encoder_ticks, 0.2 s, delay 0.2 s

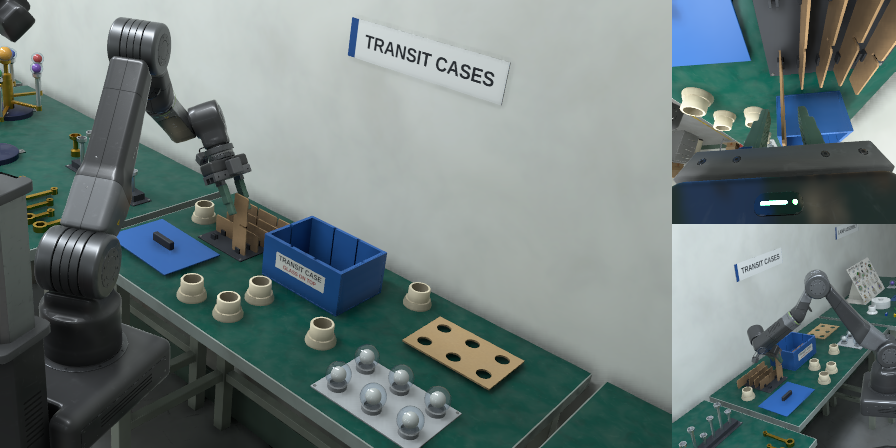R joints -14 48 78 -29 76 -45, 585 -35 923, -18 -53 -83, 95 -32 0, 36. Torso joints 428. Base. Camera -907 -827 1729, 84 31 -44, 39 -91 11
1888,2591,2934,1721,2912,1539,36,428,0,0,2048

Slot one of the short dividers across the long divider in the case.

1825,2737,2871,1540,3135,1646,36,428,0,0,2048
